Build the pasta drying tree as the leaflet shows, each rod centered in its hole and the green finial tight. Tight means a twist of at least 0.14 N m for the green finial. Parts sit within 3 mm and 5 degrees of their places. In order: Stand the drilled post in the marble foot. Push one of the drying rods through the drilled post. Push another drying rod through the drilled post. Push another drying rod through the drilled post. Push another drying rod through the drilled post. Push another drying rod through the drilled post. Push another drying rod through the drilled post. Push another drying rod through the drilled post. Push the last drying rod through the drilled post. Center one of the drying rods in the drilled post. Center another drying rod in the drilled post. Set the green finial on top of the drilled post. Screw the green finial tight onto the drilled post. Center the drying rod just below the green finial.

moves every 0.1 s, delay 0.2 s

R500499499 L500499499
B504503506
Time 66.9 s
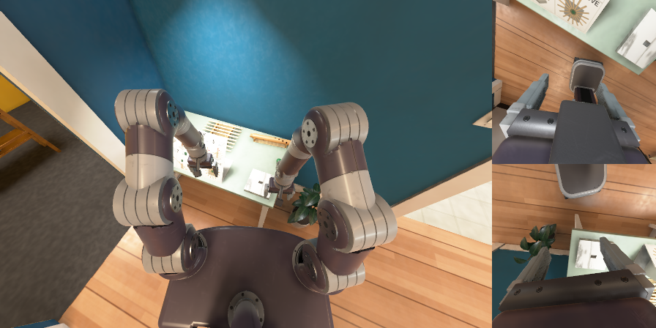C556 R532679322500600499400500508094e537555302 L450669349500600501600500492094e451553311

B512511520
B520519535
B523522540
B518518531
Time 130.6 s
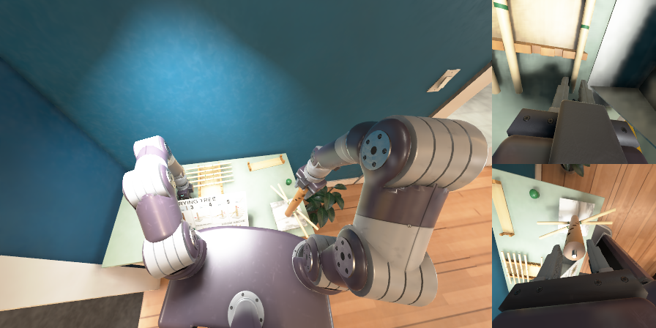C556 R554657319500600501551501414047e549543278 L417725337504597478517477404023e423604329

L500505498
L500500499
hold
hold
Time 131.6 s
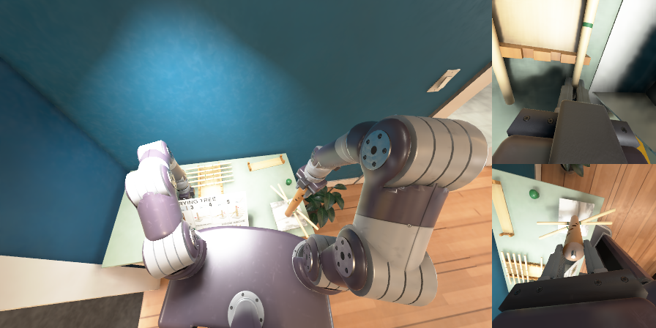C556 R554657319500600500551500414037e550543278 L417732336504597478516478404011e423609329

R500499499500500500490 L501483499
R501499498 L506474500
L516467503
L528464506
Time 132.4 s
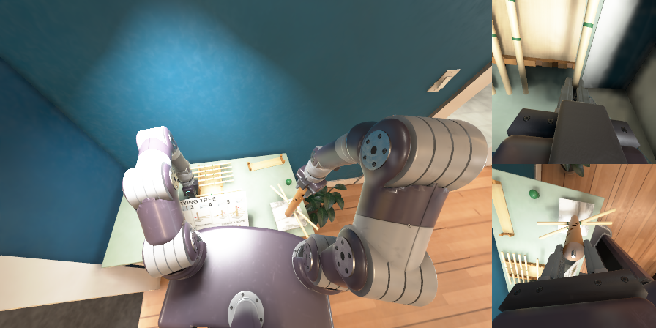C556 R554657319500600500551500414037e550543278 L428714339503598479515478404011e433592329

L552480520507519497500
L553481520508520497500
L554482518509520498500
L555485513508518499500
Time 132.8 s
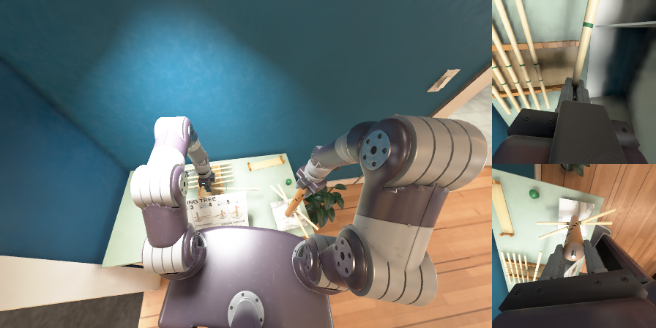C556 R554657319500600500551500414037e549543278 L451704347501599486492486401011e450583328

L556488506507516499500
L549491500505512499500
L537496495503507499500
L524498494501503498500
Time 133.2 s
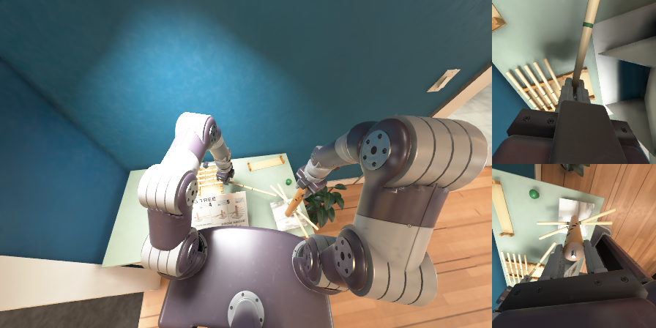C556 R554657319500600500551500414037e549543278 L472698353500600496468497405011e467577324

L512499495
L504500497
L501500498500500500500
L501499499
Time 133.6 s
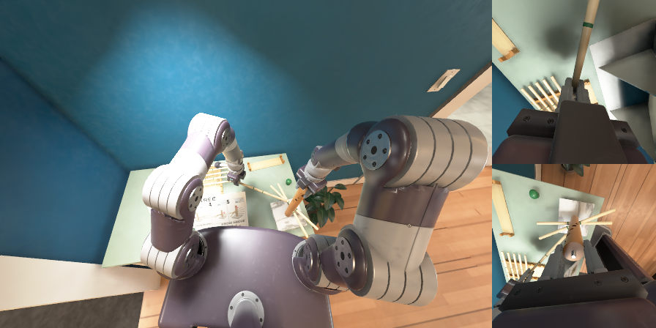C556 R554657319500600500551501414037e549543278 L486696351501600500459500409011e474576321

hold
hold
hold
hold
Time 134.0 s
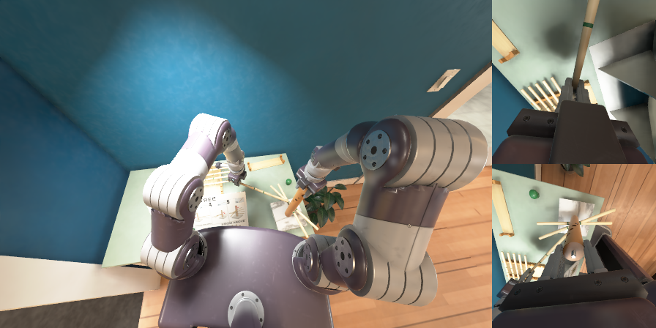C556 R554657319500600500551500414037e549543278 L487696350501600500459500409011e475577321

hold
R499499499 L499500499
hold
L499499499
R499499499
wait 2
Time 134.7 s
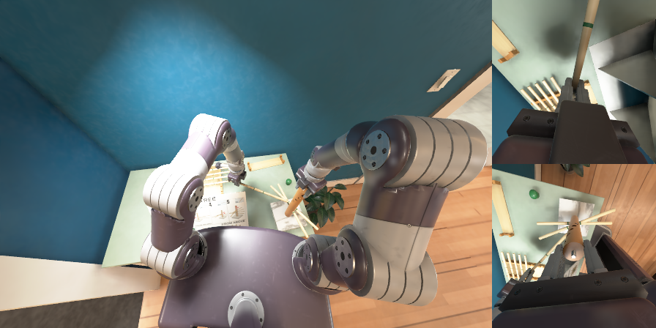C556 R554657319500600500551500414037e549543278 L487696350501600500459500409011e475577321

L502499498
L505499497
L505499496
L505499497
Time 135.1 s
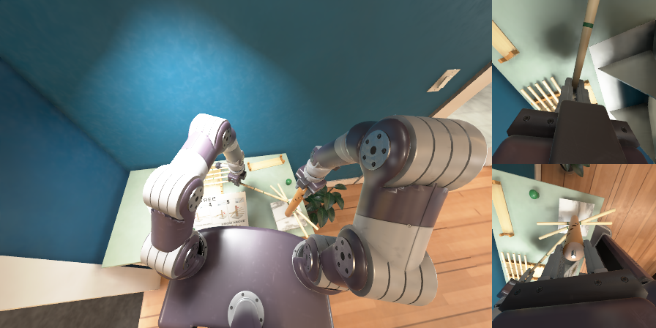C556 R554657319500600500551500414037e549543278 L487696350501600500459500409011e475577321

L503499498
L502499498
hold
L501499498
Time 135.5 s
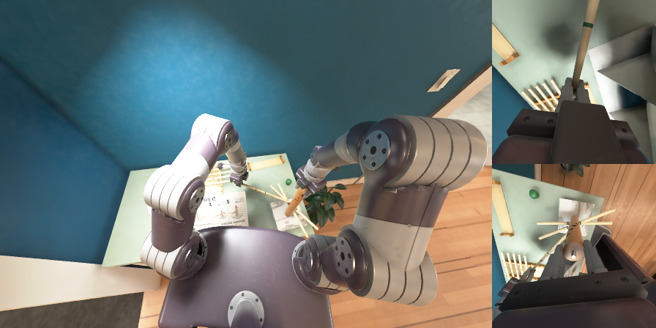C556 R554657319500600500551500414037e549543278 L489696349501600500459500409011e476577321

L501499498
L502499498
L503500498
L504500498
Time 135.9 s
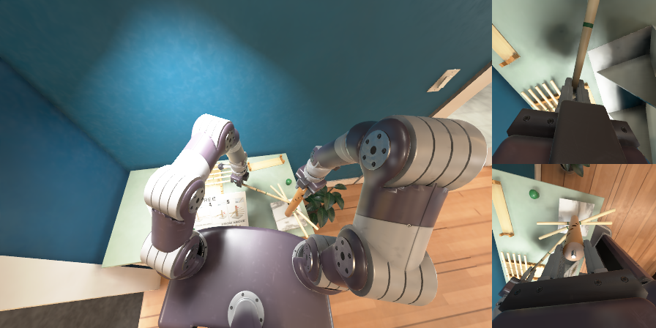C556 R554657319500600500551500414037e549543278 L490696349501600500459500409011e477576320

L503499498
L502499498
L501499498
hold
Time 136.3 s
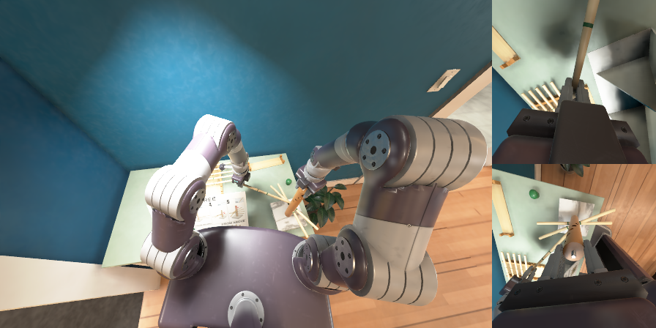C556 R554657319500600500551500414037e549543278 L491696348501600500459500409011e478577320

hold
L508499496
L518499491
L528499487
